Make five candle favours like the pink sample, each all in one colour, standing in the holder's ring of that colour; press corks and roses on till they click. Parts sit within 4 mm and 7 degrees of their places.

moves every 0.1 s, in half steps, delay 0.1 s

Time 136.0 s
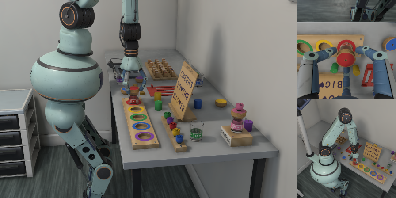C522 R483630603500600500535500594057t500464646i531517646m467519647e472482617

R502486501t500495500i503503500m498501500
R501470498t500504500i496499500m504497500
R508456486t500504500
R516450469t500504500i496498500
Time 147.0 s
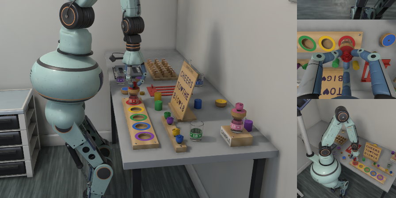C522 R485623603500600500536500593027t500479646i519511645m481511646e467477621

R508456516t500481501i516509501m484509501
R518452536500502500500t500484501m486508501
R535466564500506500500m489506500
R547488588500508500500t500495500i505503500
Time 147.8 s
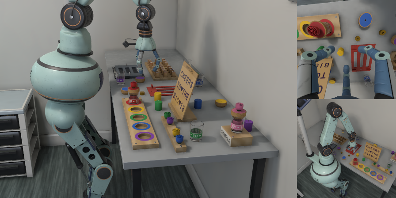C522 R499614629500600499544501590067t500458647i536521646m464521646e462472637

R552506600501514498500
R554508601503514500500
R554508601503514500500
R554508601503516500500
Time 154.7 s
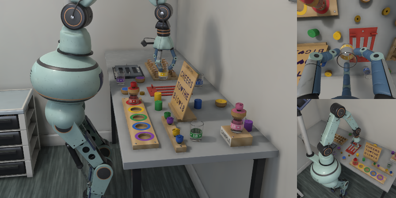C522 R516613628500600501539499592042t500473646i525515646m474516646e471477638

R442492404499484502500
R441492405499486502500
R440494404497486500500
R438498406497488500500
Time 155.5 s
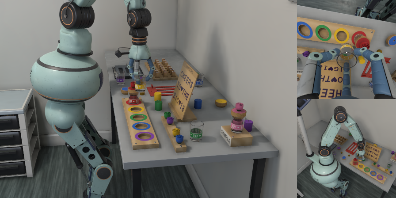C522 R489618586500600501520499598042t500473646i525515646m473515646e464477615

R484564475
R494548491
R498528499
R499512502
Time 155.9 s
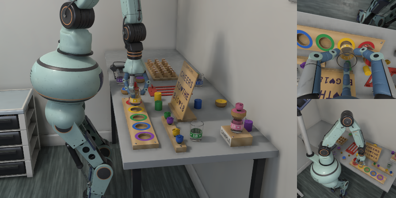C522 R487628583500600501520499598042t500473646i525515646m473515646e469483608

hold
hold
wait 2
R504506498500498500500
R505514496
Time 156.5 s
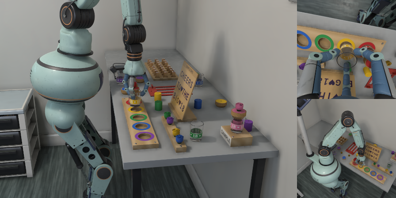C522 R487628583500600500520500598042t500473646i525515646m473515646e470484608

R504522498
R501526498i482488492m521487491
R501524498
R500518500
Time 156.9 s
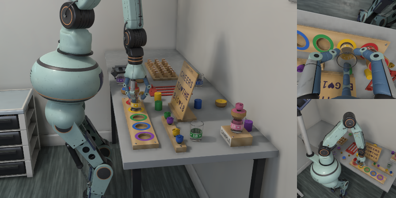C522 R487633582500600500519500598042t500473646i525515646m473516646e473487605

R500512500
R500506500t500513496i486491494m515490494
Rt500504499i495497499m505496499
Rt500499500i501501500m499500500
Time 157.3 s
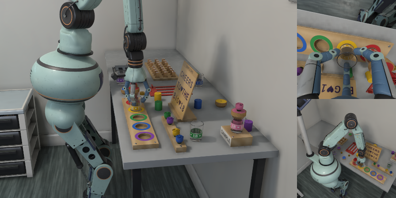C522 R487636582500600500519500598043t500473647i526514646m474516646e474489604

Rt500497500i502502500m497501500
Rt500495500i504502500m496502500
Rt500493500i504503500m495502500
Ri503502500m497502500
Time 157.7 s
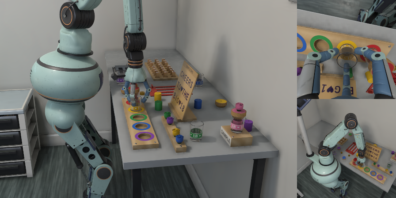C522 R488636582500600500519500598050t500469647i528516646m470517646e475490603

R500496500t500494500i504503500m497502500
R500486500t500495500i504502500m497501500
R502470501t500501500i500500501m500499500
R509446504t500507499i493496499m506496499
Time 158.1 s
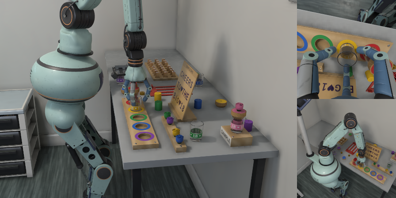C522 R488634582500600500519500598061t500461647i533519646m467519646e474489604

R521430508500502500500t500505500i496498500m504498500
R547440521500504500500t500505499i494496498m507497499
R572462534500506500500t500499500i501500500m500500501
R581486551500510500500
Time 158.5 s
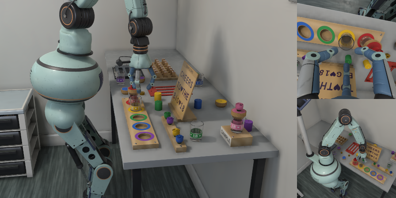C522 R495621586500600500521500598048t500468646i527516646m472516646e468481613

R579498567500512500500
R562504584501514498500i501501501
R545508597501514498500
R524518601501512498500
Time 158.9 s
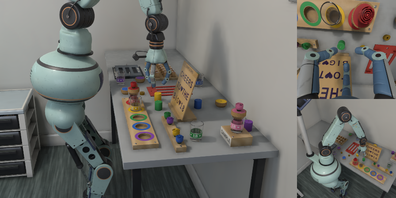C522 R510621601500600499530501595052t500466646i529517646m471517647e474481622

R507530593501508498500
R499544567
R497550538503502500500
R498542516
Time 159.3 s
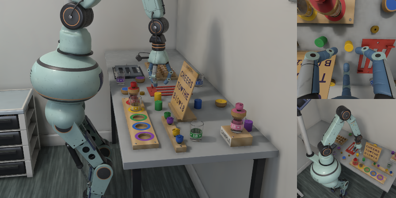C522 R512628618500600499534501594052t500466646i529517647m471517647e479484630

R499524504
R499510502
hold
R500500500
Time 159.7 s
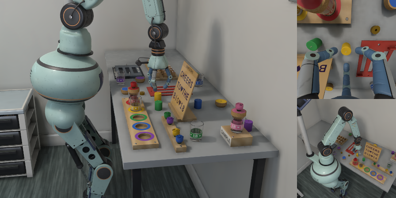C522 R512633620500600500535500594052t500466646i529517647m471517647e484488630

hold
hold
R501510498
R501522498
R501532498
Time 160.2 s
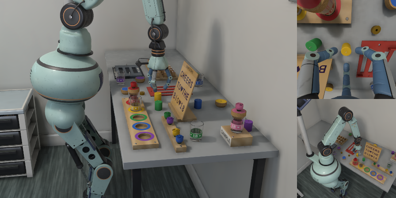C522 R512635620500600500535500594052t500466646i529517647m471517647e486490629

R500536500t500504501i495497500m505497500
R500528500
R500516500t500505500i495497500m505497500
Rt500506500i495497500m505497500
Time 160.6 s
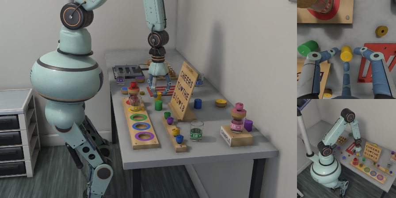C522 R512641620500600500535500594044t500469647i526515647m474515647e489494629

Rt500506500i495497500m505497500
Rt500505500i495497500m505497500
Rt500506500i495497500m505497500
Rt500506500i495497500m505497500
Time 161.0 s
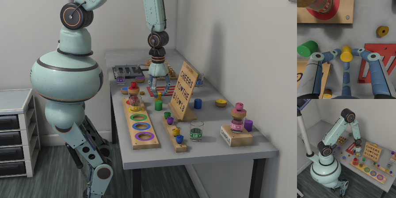C522 R512641620500600500535500594032t500476647i520512647m480512647e490494628

Rt500502499i498499499m503499499
Rt500505497i493496496m508496496
Rt500509495i487493493m513493493
R500498500t500511495i485491492m515491492
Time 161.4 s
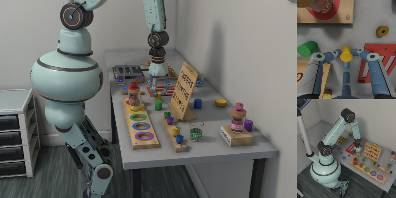C522 R512641620500600500535500594029t500477647i519511647m481511647e490494628

R500486500i485492493m514492493
R497472498
R486452482
R475438464
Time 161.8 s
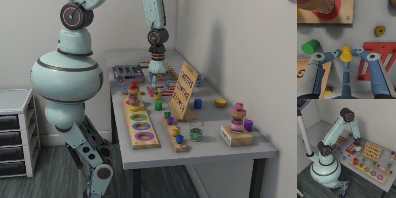C522 R511637619500600500535500594028t500478646i519511646m481511647e488492629

R464432445
R453436432499502502500
R449444424
R446454419
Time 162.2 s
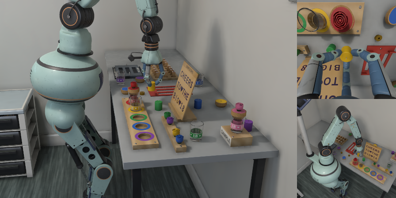C522 R503623606501600500536500593028t500478646i519511646m481511647e474481625

R444464415
R444476415
R453496429
R464512445
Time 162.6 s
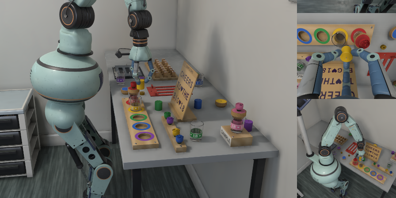C522 R491616589501600500536499593028t500478646i519511646m481511647e464476619

R480518470
R492518487
hold
hold
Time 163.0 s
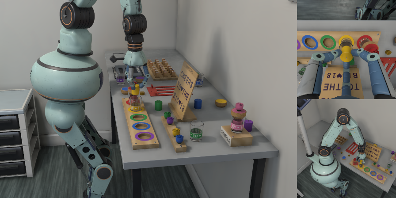C522 R487619583500600500536500593028t500478646i519511646m481511647e464478613

R500500500
hold
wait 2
R500508500
R502516501
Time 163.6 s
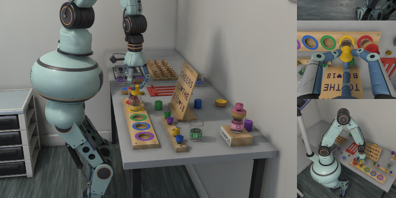C522 R488619583500600500536500593028t500478646i519511646m481511647e464478613

R503526500
R503534500
R501532498
R500524500
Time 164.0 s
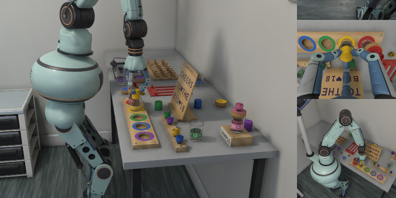C522 R488625583500600500536500593028t500478646i519511646m481511647e468482610

R499516502
R500510500t500508497i489495495m511494495
Rt500503499i496498499m504498499
Rt500499500i501500500m499501500
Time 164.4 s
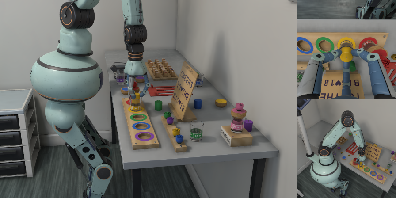C522 R488629583500600500535500593028t500478646i519511646m481511647e470484608

Rt500497500i503501500m497502500
Rt500496500i503502500m497502500
hold
Ri502502500m497501500
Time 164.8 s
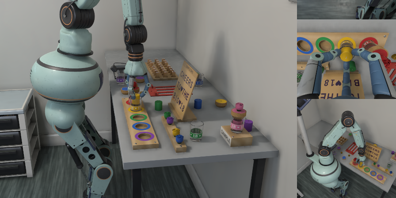C522 R488629583500600500536500593033t500475646i521512647m479512647e470484608

hold
hold
Rt500499500i501500500
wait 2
R500486500t500497500i502501500m498502500
R502470501
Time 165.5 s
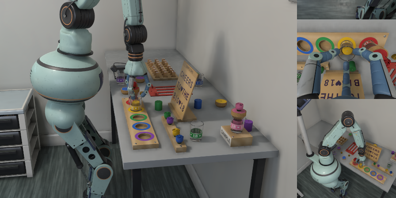C522 R488629583500600500536500593039t500472646i524513647m476513647e470484608

R506444502500502500500t500498500
R512424504t500495500i505503500m495503500
R525408506500504500500t500487500i512507500m488507500
R538406509500506500500
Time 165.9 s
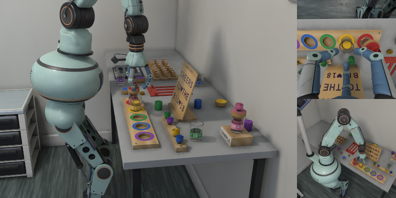C522 R489617583500600500536500593045t500469646i526515647m473515647e464477614

R552410511502510501500
R565416514502514501500
R577430518500518500500
R587444521500520500500
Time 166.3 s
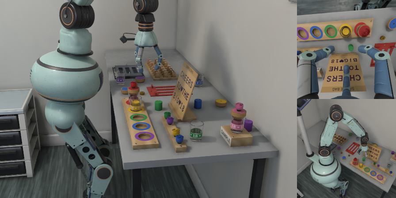C522 R500598586500600500543500590069t500457647i537521647m463521647e456471625

R596464522502526501500
R603482523501530498500
R606496522501532498500
R605502524501534498500
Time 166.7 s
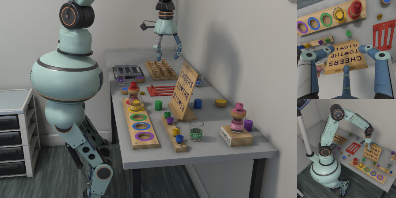C522 R521589590499600499560501580070t500457647i537521647m462522647e462473626

R605506524501534498500
R606508522501534498500
R608514524501534498500
R603520523500532497500
